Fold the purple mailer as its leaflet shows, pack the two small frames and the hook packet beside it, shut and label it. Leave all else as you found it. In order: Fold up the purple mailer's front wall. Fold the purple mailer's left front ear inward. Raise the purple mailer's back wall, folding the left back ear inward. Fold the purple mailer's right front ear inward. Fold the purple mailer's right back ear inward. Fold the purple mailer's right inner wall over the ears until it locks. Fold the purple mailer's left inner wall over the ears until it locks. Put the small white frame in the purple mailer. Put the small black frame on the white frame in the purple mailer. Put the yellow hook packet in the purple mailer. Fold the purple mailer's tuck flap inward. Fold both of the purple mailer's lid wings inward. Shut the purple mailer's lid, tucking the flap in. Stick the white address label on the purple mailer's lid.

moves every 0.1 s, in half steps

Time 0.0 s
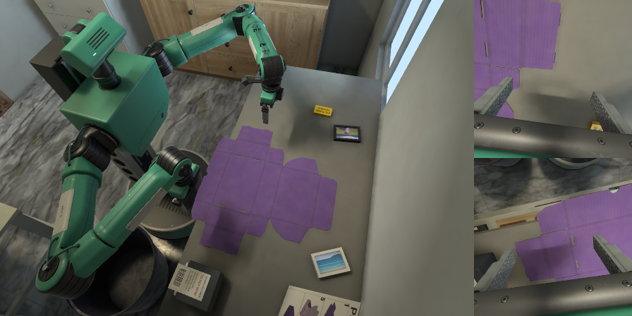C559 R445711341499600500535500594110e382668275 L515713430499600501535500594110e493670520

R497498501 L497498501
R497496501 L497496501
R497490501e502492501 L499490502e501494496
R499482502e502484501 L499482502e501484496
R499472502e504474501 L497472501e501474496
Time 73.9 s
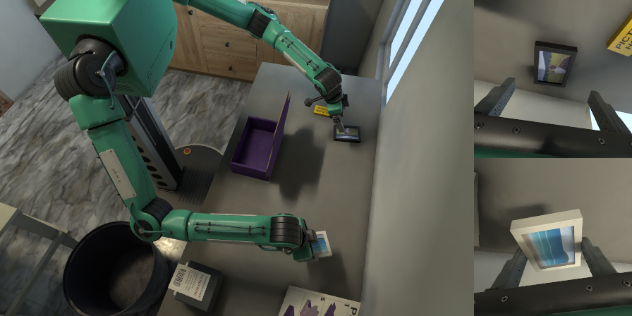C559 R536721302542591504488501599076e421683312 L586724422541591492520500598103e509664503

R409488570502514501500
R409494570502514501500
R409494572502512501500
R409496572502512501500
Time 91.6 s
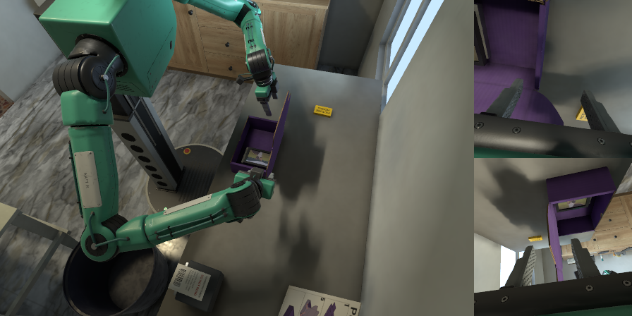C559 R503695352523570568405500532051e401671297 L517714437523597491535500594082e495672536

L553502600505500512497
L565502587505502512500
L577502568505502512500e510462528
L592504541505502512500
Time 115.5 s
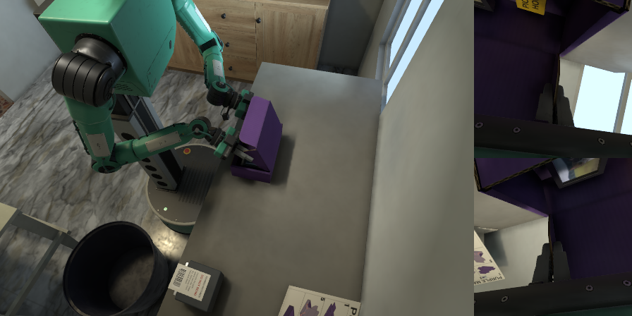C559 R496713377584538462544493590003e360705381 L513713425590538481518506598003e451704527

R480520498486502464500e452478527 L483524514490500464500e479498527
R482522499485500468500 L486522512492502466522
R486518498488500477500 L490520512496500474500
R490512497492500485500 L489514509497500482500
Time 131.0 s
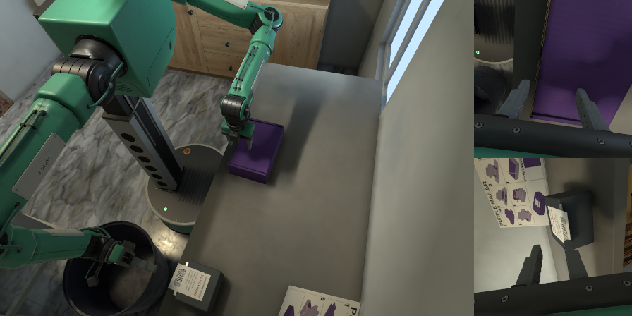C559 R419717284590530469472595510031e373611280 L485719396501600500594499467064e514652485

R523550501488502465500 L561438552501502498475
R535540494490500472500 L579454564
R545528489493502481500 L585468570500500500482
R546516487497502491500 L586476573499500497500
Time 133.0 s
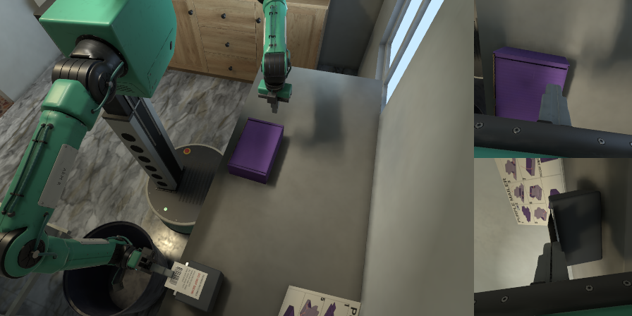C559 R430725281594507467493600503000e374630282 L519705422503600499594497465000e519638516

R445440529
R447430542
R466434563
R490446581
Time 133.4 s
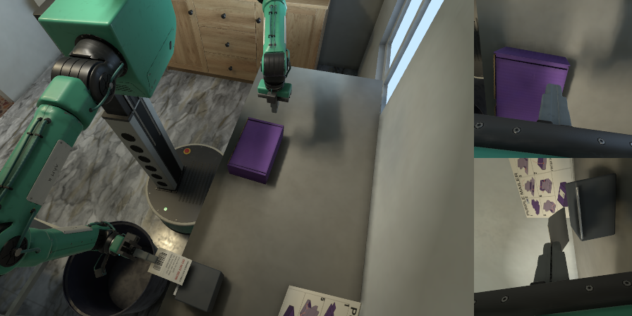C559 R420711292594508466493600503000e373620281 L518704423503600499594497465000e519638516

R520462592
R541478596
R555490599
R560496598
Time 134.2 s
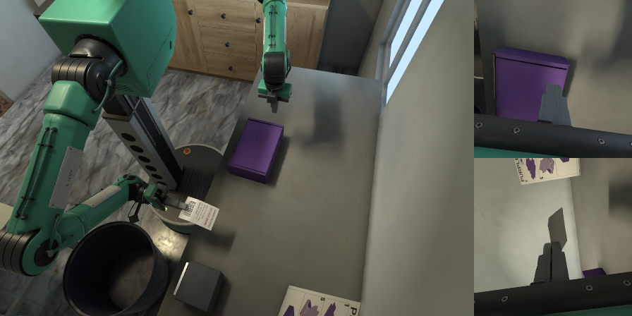C559 R441707329594507466493600503000e376639283 L518704423503600499594497465000e519638516

R560498598
R560498598
R560498596
R560498596e542594547
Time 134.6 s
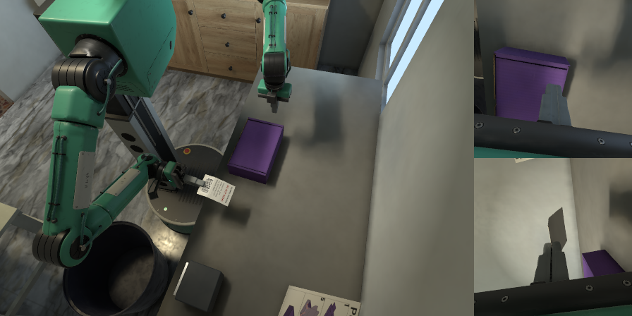C559 R454708349594507466493600502000e381659291 L518704423503600499594497465000e519638516

R560498598500500500500e549594553
R562498599e550594562
R560498598e548590567
R560498598e553584573
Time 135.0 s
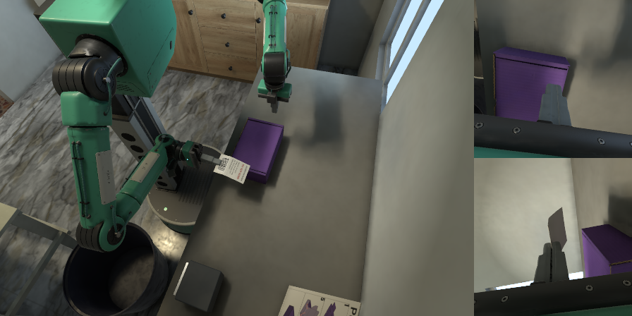C559 R469708372594507465493600502000e391679303 L518704423503600499594497465000e519638516

R560498596500500500500e556576578
R558498595e556568582
R555498592e554560582
R552498583e552548577
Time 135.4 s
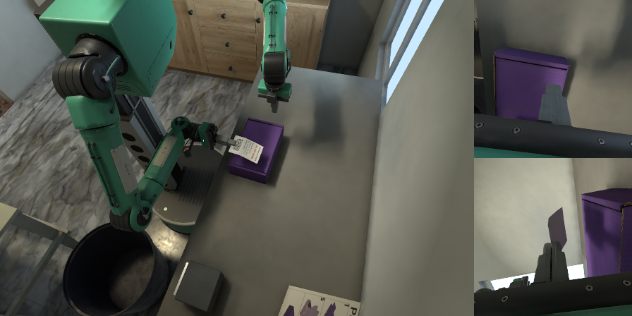C559 R480708389593507465494600502000e402693320 L518704423503600499594497465000e519638516

R539498564502500501500e541534559
R525498541
R511500520
hold
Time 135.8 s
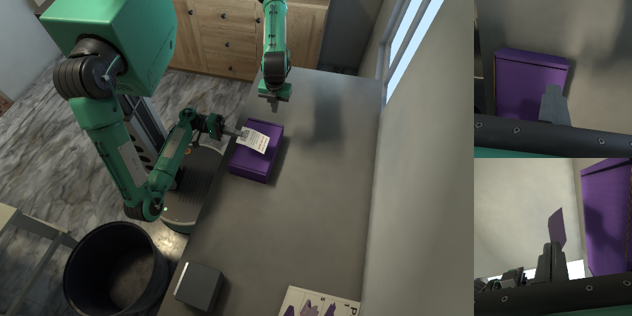C559 R487708399593507465493600503000e408699330 L518704423503600499594497465000e519638516

hold
hold
hold
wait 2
R496498499
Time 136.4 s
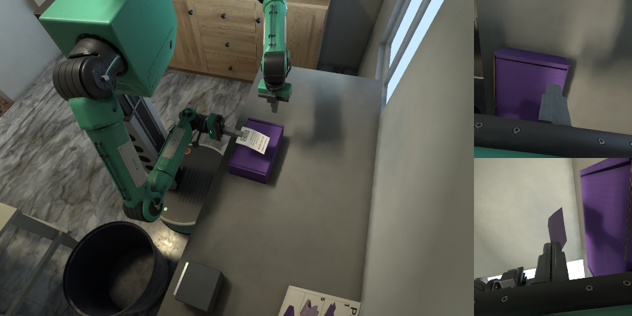C559 R487708399593507465493600503000e408699330 L518704423503600499594497465000e519638516

hold
hold
hold
R499510502 L494498486
R497522501 L487500467e505500462
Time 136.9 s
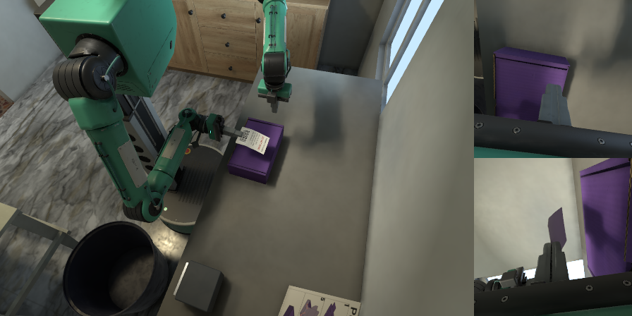C559 R487708399593507465493600503000e408699330 L518704422503600499594497465000e519638515

R498538499501500503500 L477502440e507502437
R498546499502500507500 L470504420
R498550499505500512500 L466512406
R497546501506500514500 L466524406
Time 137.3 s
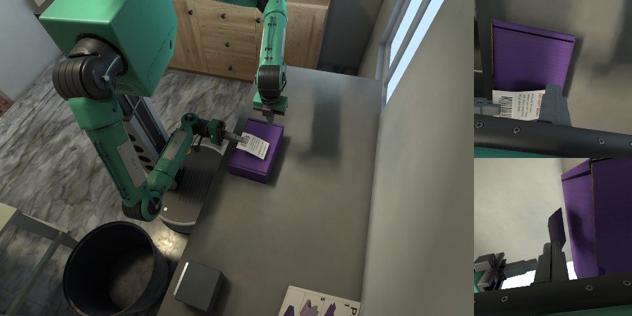C559 R487718398593512465489599504000e407699331 L513706406503600499594497465000e519640499

R497538501506500514500 L472544422
R497528501503500511500 L478564443
R497516501502500507500 L487574467
R499506504 L492572485e484534478
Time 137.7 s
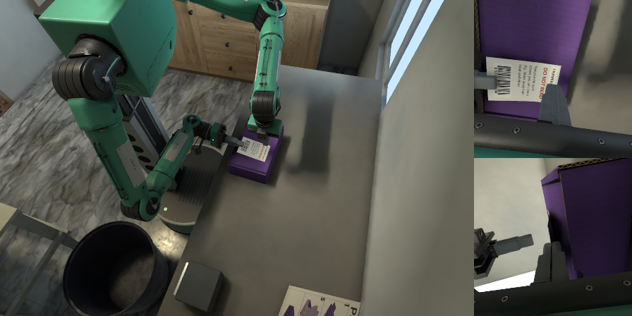C559 R486724398592520466481598507000e405700331 L508716394503600499594497465000e516648485

L497556497e488524490
L499540502e493516496
R497494501 L499524502e494512498
R497492501500500500515 L497514503
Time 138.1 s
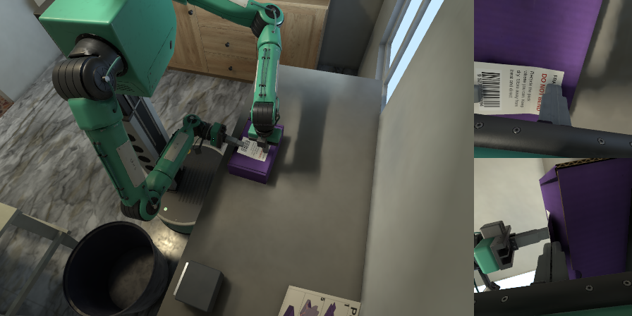C559 R487724399592521466481598507000e405700332 L508727392503600499594497465000e514651484

R488490505
R476488509499500497506e498502499
R457488516e491504503 L499502502
R446490519499500496500 L499496502
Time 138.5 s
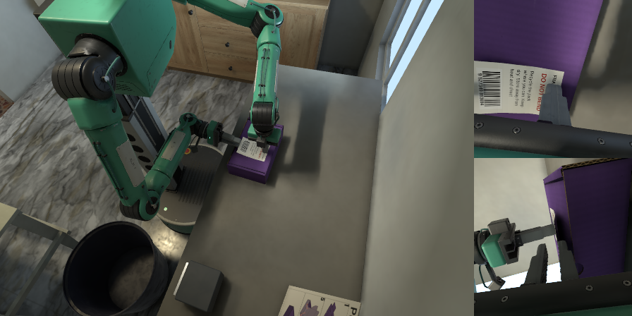C559 R482722400592520466481598507016e404700332 L508727392503600499594497465000e514652484

R436488518499500496500 L494486505
R425484512 L487478507500500500524
R422476488499500497500 L476482509
R425472464499500497512e464476455 L469494511500500500536
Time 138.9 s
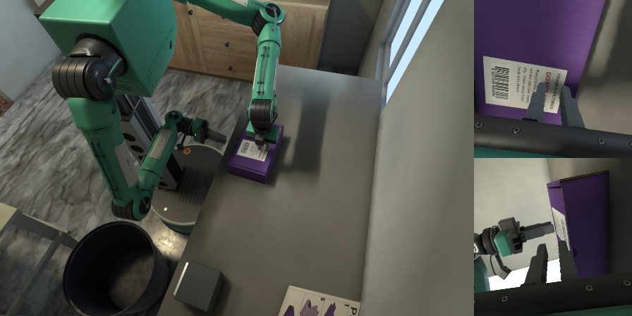C559 R468719401592518466483598507016e396700331 L505725393503600499594497465024e514651485

R441472440e469462436 L471510512
R455472428500500500525e471452426 L479520508
R463474422e471444424 L487524507
R469476425498500499528e474442429 L494518505
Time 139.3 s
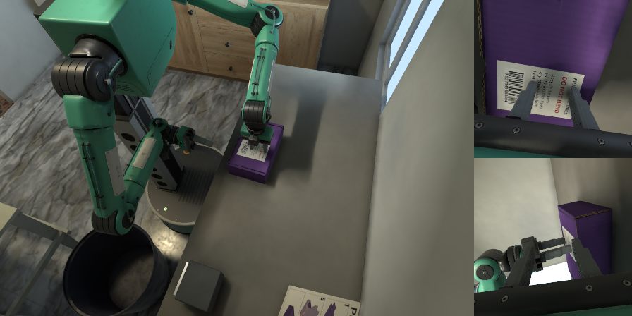C559 R458714389592518466483598507053e389690316 L501727395503600499594497465046e514653486

R472478429e476440434 L497508503
R476482434500500500517e480442442 L496500501
R482484450e486454458 L494490492
R486488471e491470474 L491484482
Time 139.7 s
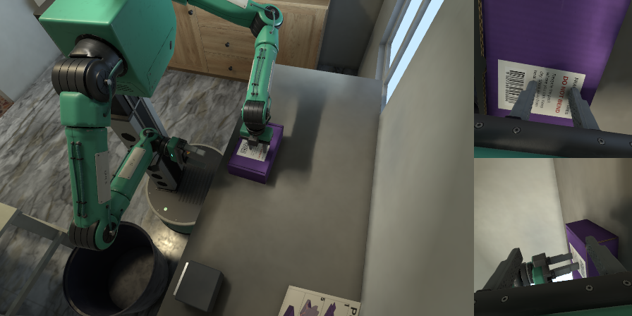C559 R453710374592518466483598506090e384679304 L501728395502600499594498465046e514653485

R491494489 L489492476
L489508476
R499498502 L492518485
L497516495
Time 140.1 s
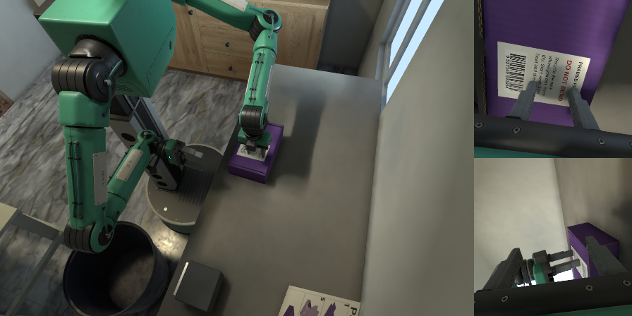C559 R451709371592518466483598506090e384677302 L499728389503600499594497465046e512654480

L496508499
L494500500
L484490505
L474484511
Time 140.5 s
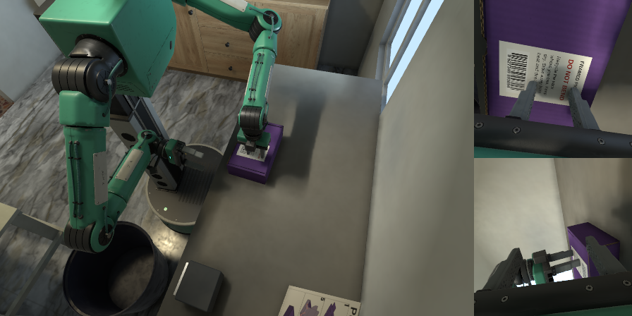C559 R452709371592518466483598506090e384677302 L497727389502600499594498465046e512654480

L468492515
L468510515
L478520510
L491518503
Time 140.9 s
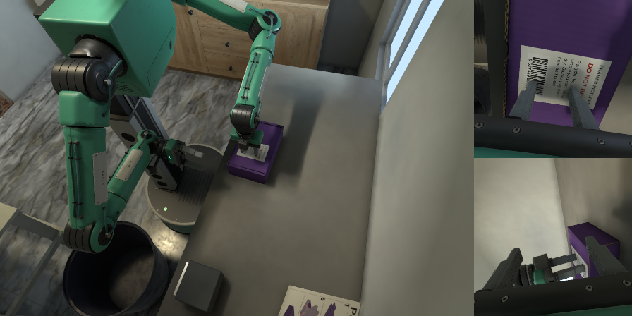C559 R451709372592518466483598506090e384677302 L492728392503600499594497465045e512655482

L495508503e499498497
L496500505
L500490513
L503484524
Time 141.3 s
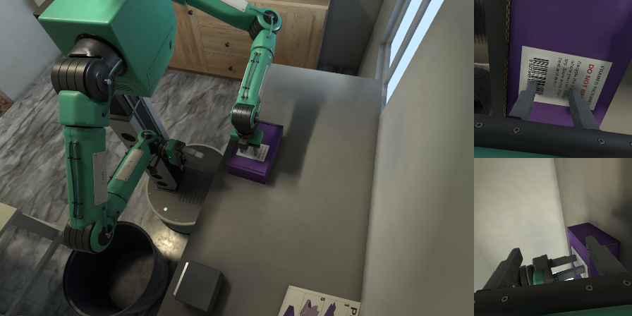C559 R451709371592518466483598506090e384676303 L492727392502600499594497465046e512654482

L510492530
L510508530
L506518521
L501518509
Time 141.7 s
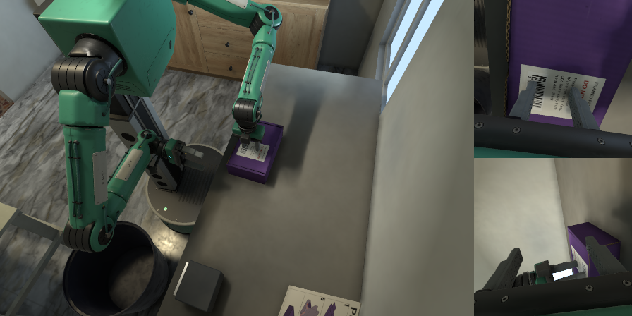C559 R451709372592518466483598506090e384676303 L494728397503600499594497465046e513654487

L499508504
L500500506
L504490516
L507484525
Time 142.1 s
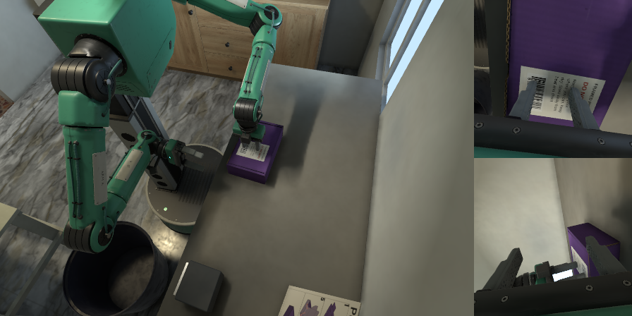C559 R451709371592518466483598506090e384676303 L494727399502600499594498465046e513654489

L508492530
L508508528
L505518518
L501518509
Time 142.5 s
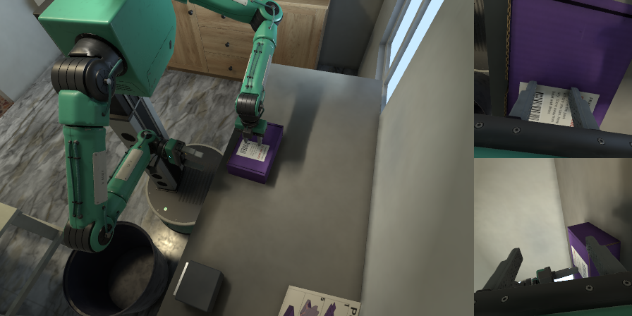C559 R451709372592518466483598506090e384676303 L496728403503600499594497465046e514654494

L501508504
L503500503
L513490500
L525482495
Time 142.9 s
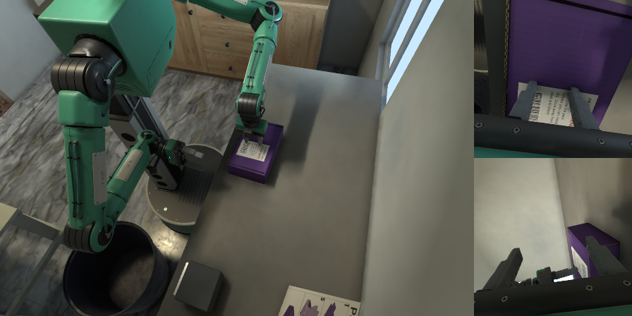C559 R451709371592518466483598506090e384676302 L497727403502600499594498465046e514653494

L528490490
L528506490
L518518495e500500492
L509516499
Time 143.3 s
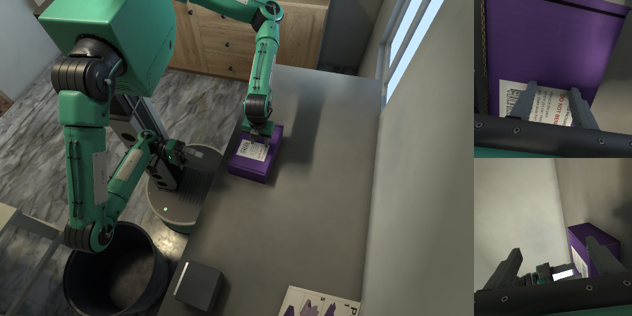C559 R451709371592518466483598506090e384676302 L503728401502600499594497465046e515652492

L501506503
L501492503
L501466503
L498438506498498499505
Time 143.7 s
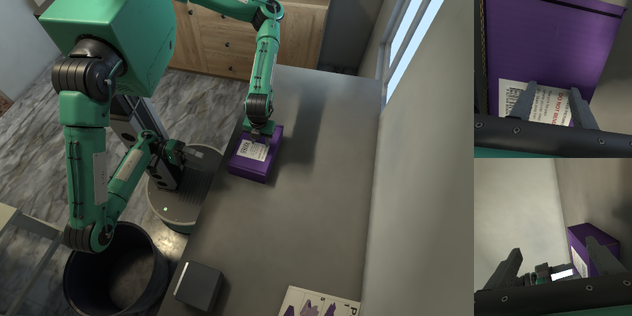C559 R452709371592518466483598506090e384677302 L503725401502600499594498465046e515651492

L499422518500496500500
L499420537500492500512
L503432564499490502500
L509446586499488502512e508466582
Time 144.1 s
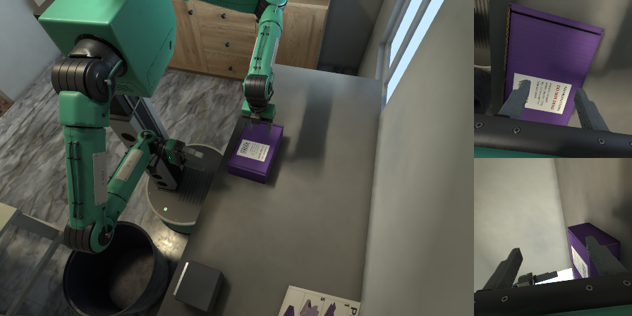C559 R451709371592518466483598506090e384677302 L503711406503600499595497469063e518644501

L510462604501488503500
L508472609501488503512
L507480600501488503500
L507484586501490503503
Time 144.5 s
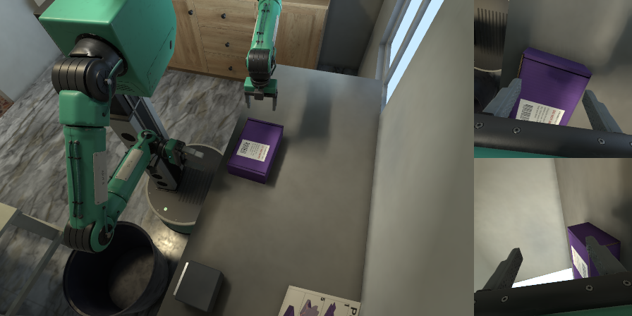C559 R451709372592518466483598506090e384676302 L506703430501600499598499478087e517639522

L505490558501494503500
L503494532502496501500
L500496513
L499498504500500500500
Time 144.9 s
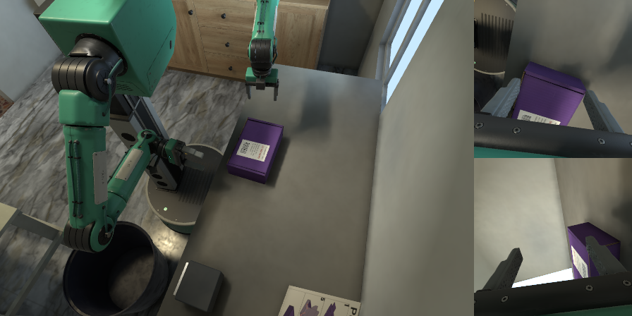C559 R451709372592518466483598506090e384676302 L507702438500600500598500482090e515637530

hold
hold
hold
hold
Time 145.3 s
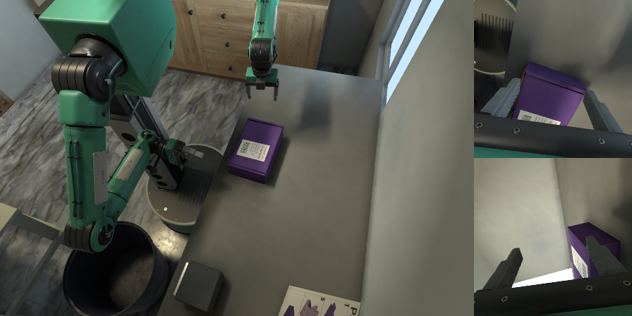C559 R451709372592518466483598506090e384676302 L507702438500600500598500482090e515637531

hold
hold
hold
hold
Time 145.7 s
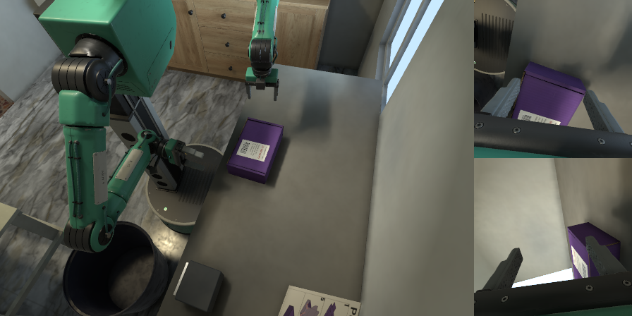C559 R451709372592518466483598506090e384676302 L507702438500600500598500482090e515637531

done
